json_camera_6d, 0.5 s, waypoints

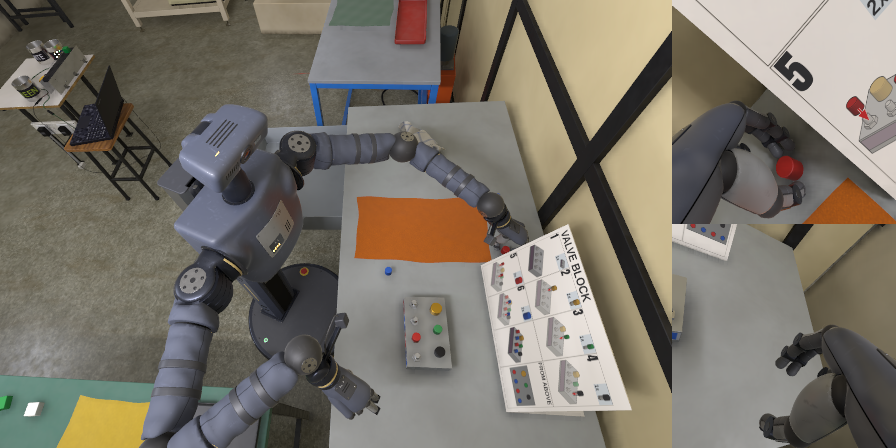R 50 389 791, 10 52 85, 81 45 -37, 50, tips 15 14 124, 24 79 125, 7 79 125, -10 40 66, -22 39 60. L 557 84 1119, 9 52 85, -94 -24 25, 34, tips 15 -23 125, 24 -71 126, 6 -72 125, -10 -40 66, -21 -39 60. Base. Camera 1919, -10 -52 -85
{"right": {"position": [0.050, 0.389, 0.791], "rotation": [0.571, -0.727, 0.382, 0.815, 0.446, -0.370], "gripper": 0.050, "thumb": [0.015, 0.014, 0.124], "index": [0.024, 0.079, 0.125], "middle": [0.007, 0.079, 0.125], "ring": [-0.010, 0.040, 0.066], "little": [-0.022, 0.039, 0.060]}, "left": {"position": [0.557, 0.084, 1.119], "rotation": [-0.336, 0.819, -0.464, -0.937, -0.242, 0.252], "gripper": 0.034, "thumb": [0.015, -0.023, 0.125], "index": [0.024, -0.071, 0.126], "middle": [0.006, -0.072, 0.125], "ring": [-0.010, -0.040, 0.066], "little": [-0.021, -0.039, 0.060]}, "base": [0.000, 0.000, 0.000]}

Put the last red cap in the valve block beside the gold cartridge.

{"right": {"position": [0.050, 0.390, 0.791], "rotation": [0.564, -0.731, 0.384, 0.820, 0.439, -0.368], "gripper": 0.050, "thumb": [0.015, 0.015, 0.124], "index": [0.024, 0.080, 0.125], "middle": [0.007, 0.079, 0.125], "ring": [-0.010, 0.040, 0.066], "little": [-0.021, 0.039, 0.060]}, "left": {"position": [0.557, 0.083, 1.119], "rotation": [-0.344, 0.819, -0.459, -0.934, -0.246, 0.260], "gripper": 0.020, "thumb": [0.015, -0.030, 0.125], "index": [0.024, -0.063, 0.126], "middle": [0.006, -0.065, 0.125], "ring": [-0.010, -0.040, 0.065], "little": [-0.021, -0.039, 0.059]}, "base": [0.000, 0.000, 0.000]}
